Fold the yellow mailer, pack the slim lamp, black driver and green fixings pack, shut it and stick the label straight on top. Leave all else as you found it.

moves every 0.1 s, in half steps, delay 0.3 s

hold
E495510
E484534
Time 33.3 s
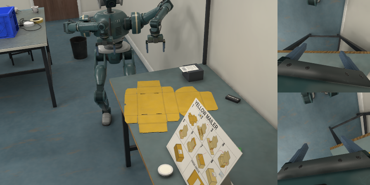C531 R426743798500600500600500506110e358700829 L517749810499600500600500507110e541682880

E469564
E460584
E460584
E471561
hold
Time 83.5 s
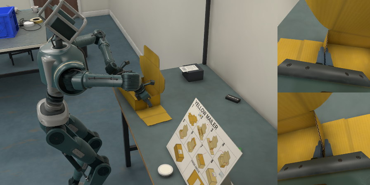C531 R505770664541589518539500408004e481687587 L483766722572566523529501404002e419702776

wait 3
L498506499500500500518
L498500495498498499532
L500490478492494503500
L504480455484494506500
L514480438480502504500
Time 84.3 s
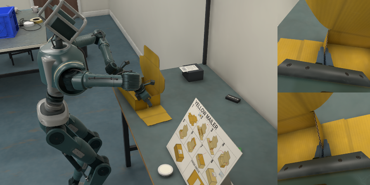C531 R505770664542589518539500408002e481687587 L483766722572566523529501404007e419702776

L527488440480508499500
L537494456480514495500e504502495
L548496465482518496500e504494497
L554498479487516496500
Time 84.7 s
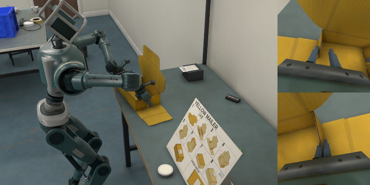C531 R505770664541589518540500408002e481687587 L483763715570570517530493405034e421702774

L555500491490510497500
L537498498495506497500
L509500500497502501500
L469502510496500505500
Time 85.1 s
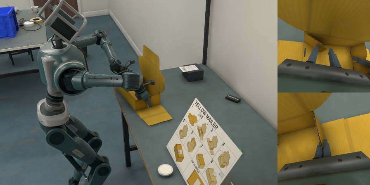C531 R505770664541589518540500408002e481687587 L492762707572569501519481404034e422702773

L439498517494500513466
L433480519491500520500e460466538
L446458512486502524500e464446534
L460436501485504526500
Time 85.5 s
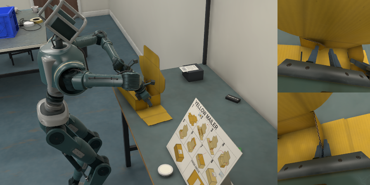C531 R505770664541589517539500408002e481687587 L494762707572570496517477404034e421702774

L461428497484504528500
L441450507481504535500
L415484526478502542500
L400502532474502545500
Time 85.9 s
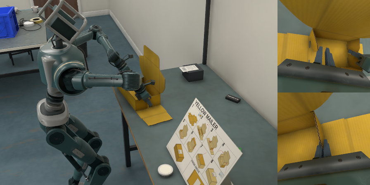C531 R505770664541589517539500408002e481687587 L482754710560579490520472406005e413693781

L396506528475502543500
L393508515481502540500e432500527
L394514503486500533500
L409528492489500528500
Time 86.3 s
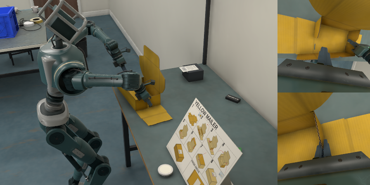C531 R505770664541589517539500408002e481687587 L465747714536590476527465411000e401688787

L429546486491500523500
L468570478496500513500
L502584477
L523562509503500495500
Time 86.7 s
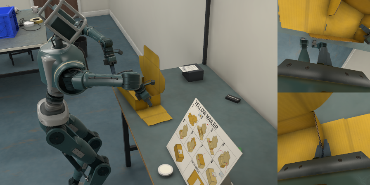C531 R505770664541589517539500408002e481687587 L444750715514592465536462415000e388690792

L532524549506500487500
L544502561509500482500
L557500552509500480500e489492504
L568502535509500482500e511494496
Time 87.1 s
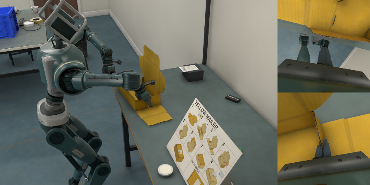C531 R505770664541589517539500408002e481687587 L442764713510592463538462415000e391696791

L573502519507500486500e533494491
L576500499509500491500e557494483
L572500479511498496500
L561500456509498504500
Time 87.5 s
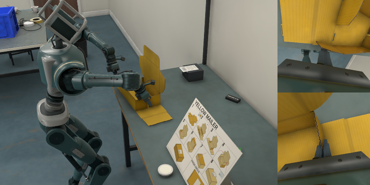C531 R505770664541589517539500408002e481687587 L452764723522592469533463413000e388695792

L548500441507498512500
L526500431503498521500
L509500426500498524500
L485502429499500517500
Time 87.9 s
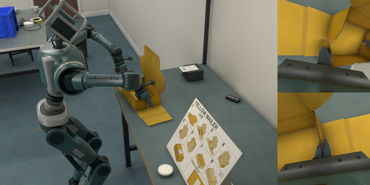C531 R505770664542589517538500408002e481687587 L466764719525594475532468411000e403694787

L471502435498500508500
L477502460498500504500
L495502491
L517502530501500498500
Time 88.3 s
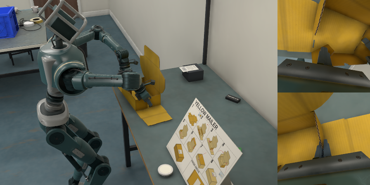C531 R505770664542589517538500408002e481687587 L468764705511597477537474411000e418694777

L532500562503500495500
L529484569502500487500e461486530
L517462557501502480500
L510436534499502475500
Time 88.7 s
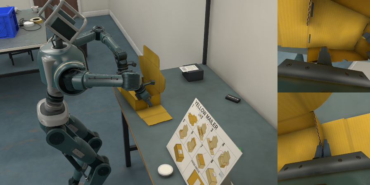C531 R505770664541589518539500408002e481687587 L467764702511597476537474411000e419694776

L511424514496502476500
L507446503
hold
L502500501500500500500
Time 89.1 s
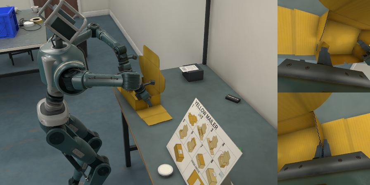C531 R505770664541589518539500408002e481687587 L471757713523595476533470410000e410690783

hold
hold
hold
hold
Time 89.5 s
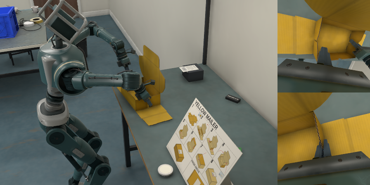C531 R505770664541589518539500408002e481687587 L471750714528593475530467411000e407688784

L503504499
L504504500
hold
hold
hold
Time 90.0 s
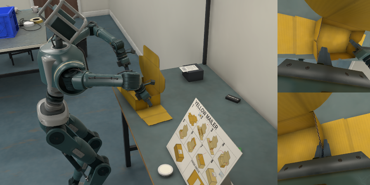C531 R505770664541589518539500408002e481687587 L471750714528593475530467411000e407688784

L495498542490500493500
L490494586481502484500
L485494610479504479500
L487494607479504479500
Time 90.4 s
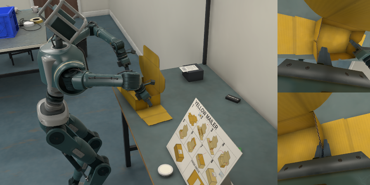C531 R505770664541589518539500408002e481687587 L472750714529592474530466411000e407689784

R505514498508502497500 L484496603479504483500
R505514498513502500500 L479500605479504488500
R505514498517502501500 L471506602479504492500
R505514498517502501500 L469512598480506495500
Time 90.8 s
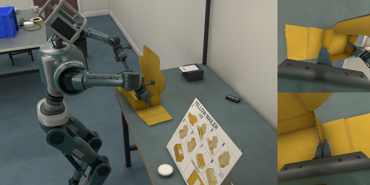C531 R505770664541589518539500408002e481687587 L469748736540582459522448417000e384694793

R505514498517502501500 L471522588482506496500
R505514498517502501500 L475534575486504498500
R504514500519502502500 L485562546491502500500
R504514500517502501500 L497582516
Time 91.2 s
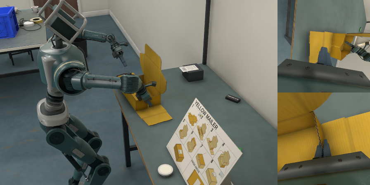C531 R505770664538589526539510408002e480688583 L462750756543573446517435426000e366697795

L513580477e529516500
Re498508495 L525562452e542510500
L530540437e543514498
L529522439e537512498
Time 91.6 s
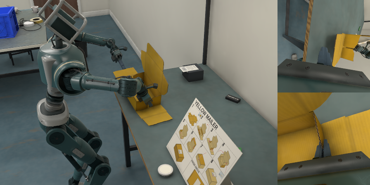C531 R506770663534588534538520410002e478690578 L460763764542569441515431430000e364701794

R504514502495502493500 L523500451500500500500e525502499
R503514504482502487500 L518478467
R503514504476502484500 L516466468502500496500
R503514504476502484500 L519460460505500494500
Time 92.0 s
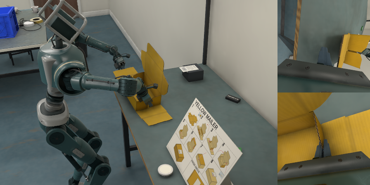C531 R506770663534588534538520410002e478689578 L465770752542569441515431429000e372703794

R504514502485502489500 L522454453513498491500
L526450450522496491534
L523456451533492496500
L522466455541486502540
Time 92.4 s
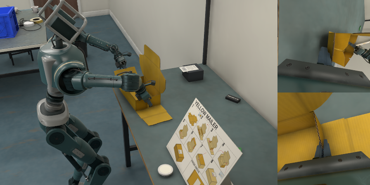C531 R505770664541589519539502408002e481688585 L469763744544570444513433427000e375701794

L520472458545482508539
L518476462548480512500
L516480466547480513500e606450460
L516482466543480512500
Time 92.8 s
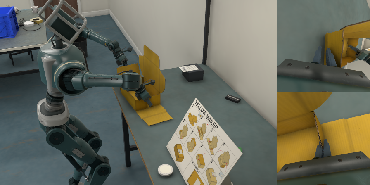C531 R505770664542589518539500408002e481688587 L473754735550580466518453414021e382694794

L517488464536482513500
L517496459529484514500
L516510461520488509500
L516522461511494505500
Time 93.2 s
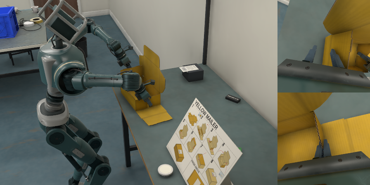C531 R505770664542589518539500408002e481688587 L476750728545589501533485407046e403684786

L516534466505498504500
L514542471
L509548480
L506550487497500501496e518524486
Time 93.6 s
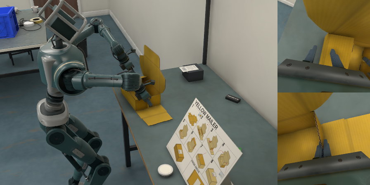C531 R505770664542589518539500408002e481688587 L479751721540590518540500409046e419680774

L503552493e514524489
L501554498e510526494
L497556505
L498552508499500502488
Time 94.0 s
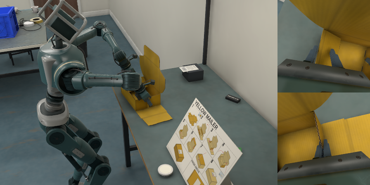C531 R505770664542589518539500408002e481687587 L481759717540590518541500409042e424684770

L498538513
L498520514499500502466
L499508517
L499504521
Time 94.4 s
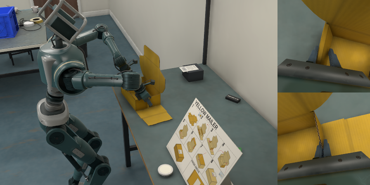C531 R505770664542589518539500408002e481687587 L480769717539590517541500409031e426689769

L499504520
L499504515
hold
L503504508
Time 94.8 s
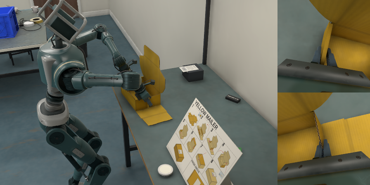C531 R505770664542589518539500408002e481687587 L480769719540590515540498408014e424690772

hold
hold
L503514508500498500509
L503524508
L501530507499498502509
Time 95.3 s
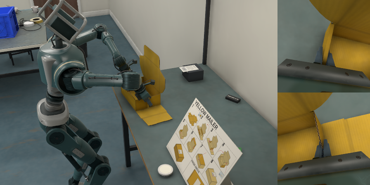C531 R505770664542589518539500408002e481687588 L480769720539590517540500408009e424690771

L501534507
L501538507
L503542508
L503540508
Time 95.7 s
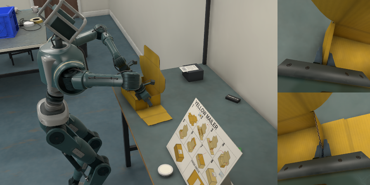C531 R505770664542589518539500408002e481687588 L480770720539591516540500408010e424691771

L505538509
hold
hold
L506520510505498494490e501506498
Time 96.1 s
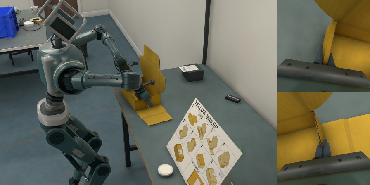C531 R505770664542589518539500408002e481687588 L479771720536592515540499408011e424692771

L506508510505498494512e500500500
L506500510e500496500
L506496510
L505500507
hold
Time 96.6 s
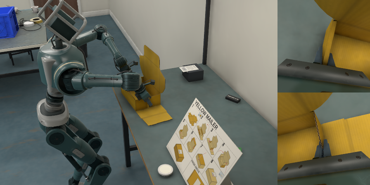C531 R505770664542589518539500408002e481688587 L479771720535592515540500408015e424691771

L503504504
hold
L501504503501500498478
L500506500
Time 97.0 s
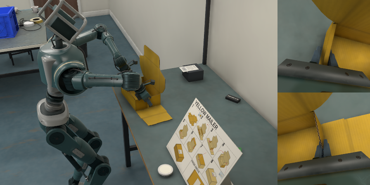C531 R505770664542589518539500408002e481687587 L480770720538591517541500409022e424690771

L496508498
hold
L496510500
L496514500
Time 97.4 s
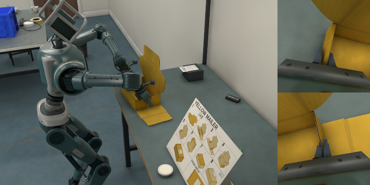C531 R505770664542589518539500408002e481687587 L480770720539591517540500408010e424690771

R503514499 L497518501498500499500
R496514498502506496500 L500518504498504499500
R489514499502512496500 L504518511498510499500
R481514502502516496500 L507518514498516499500
R480514504500518496500 L509518518498516499500
R485514504500516496500 L508518515498512499500
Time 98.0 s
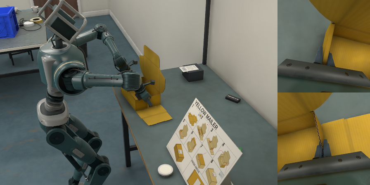C531 R505770664542589518538500408002e481688587 L480770720538591518540501408009e424690771

R488514503502514496500e505506518 L507518512498510499500
Re504504515 L506518510
hold
hold
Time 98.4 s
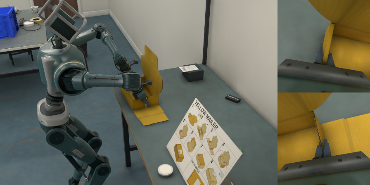C531 R502770664543589514530500405002e482689589 L481770722540591514531501405009e422690773

L505518509
R498514504500504496521
R498508504
R499496502
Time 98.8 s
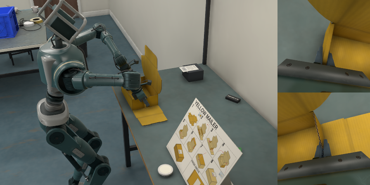C531 R501770664544589513528501404002e482688590 L481770722540591514530501405009e422690773

R503460499
R505420498500504496500
R507398499
R508404493504500502477e479448465 L505518509500502500500
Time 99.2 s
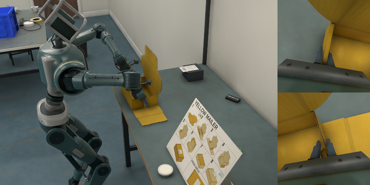C531 R501769664543589513528500404023e482688590 L481770722540591514530501405009e422690773

R515438469517490515500
R520474443535480530500
R527494429546476538500
R528496427549474537500 L505518509500502500500
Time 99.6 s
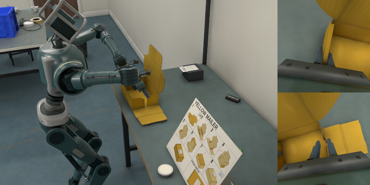C531 R501751663545588513527501404021e479679585 L481770722540591513530500404009e422690774

R530496428546476533500 L505518509495502497500
R532498424541478531500 L504516511489502495500
R537502413533484524500 L504516511487502494500
R539508404525490517500 L504516511487502494500
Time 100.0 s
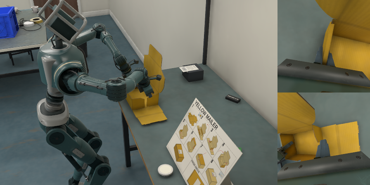C531 R505747650519588544537535414000e465686558 L481770722540591512529500404009e421690774

R539518404520492514500 L505516509489502495500
R536534415516494512500 L505516509489502495500
R525562448510496507500 L505516509487502494500
R509588480 L505516509487502494500
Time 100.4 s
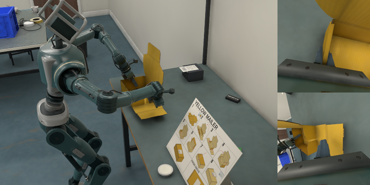C531 R513747631498575566537562431000e456693549 L481770723543590504529490405009e417691778

R494586522
R484566552e522510519 L505516507
R479540567500500500500
R480520566
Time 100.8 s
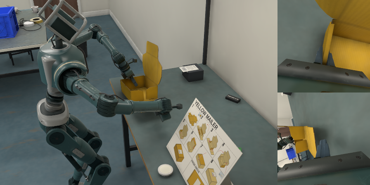C531 R518755619492569572536569437000e457697550 L481770723545589496529482406009e412693781

R485500550e509502509 L506516505510502503500e519496487
R491480538e506494505 L505516503522502506500
R492466536502500496500e499486497 L506518501529500509500
R488460543502500492500 L506518501527500508500
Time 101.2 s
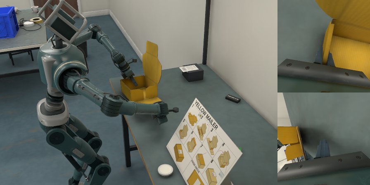C531 R514768631492569572536569438000e461699554 L481770723546589495528480406009e412693781

R487454549496502485500 L505518504517500506500
R491452551487506476534
R489458550474510472500
R487464549465514472540
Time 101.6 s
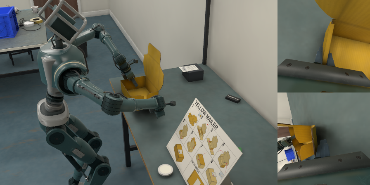C531 R511762639494569572538569438000e461697554 L481770722541591510529497404009e420690775

R487470545459518474537
R488474539457520475500
R490480535458520478500e545436577
R492484536462518482500e545440588
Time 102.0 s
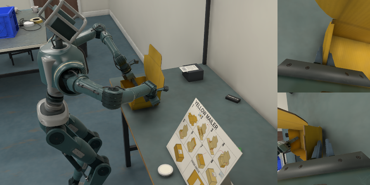C531 R508752649513579560544549425018e463689555 L481770722540591512529500404009e421690774

R491490538467518486500e542450598
R490498540469516490500e537460595
R489512541479510492500e529476587
R489526541488506497500
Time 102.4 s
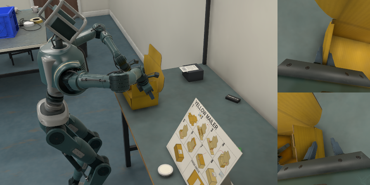C531 R506748657533589531539518409046e471676570 L481770722541591512529499404009e421690774

R489536537
R492544530
R494548522 L504518506498502499500
R496550513501500503496
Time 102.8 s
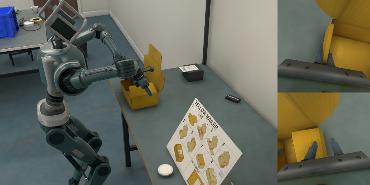C531 R503749664541590513531500405045e478670588 L481770722540591512529500404009e421690774

R496568509
R497584505
R507506503499500502500 L505506503499500502500
hold
